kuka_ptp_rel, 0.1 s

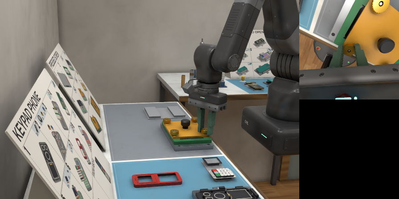R joints -22 36 121 0 23 167, 368 55 45, 0 0 -100, 58 -82 0, 25. Torso joints 460. Base. Camera 716 1020 424, -17 -95 -27, -99 17 2

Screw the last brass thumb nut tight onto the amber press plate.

GRIP(37.7)
